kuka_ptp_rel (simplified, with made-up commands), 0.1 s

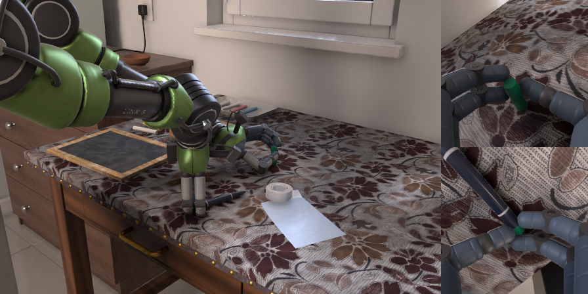R joints -6 -36 109 34 -45 124, 260 -161 0, 0 0 -100, -73 -69 0, 0, tips 0 -8 128, 12 11 131, -12 3 128. L joints -28 15 43 80 -49 -32, 537 -160 31, 69 -68 -24, -71 -56 -43, 7, tips 0 12 128, 12 -13 130, -12 -11 130. Torso joints 703. Camera -262 -691 418, 69 62 -37, 66 -75 -1

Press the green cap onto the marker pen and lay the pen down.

R: PTP_REL {A1 -0.17, A2 -0.10, A3 0.36, A4 -0.22, A5 -0.13, A6 0.38}
L: PTP_REL {A1 0.02, A2 -0.49, A3 1.24, A4 -0.64, A5 -0.15, A6 0.96}
L: GRIP(0.0)
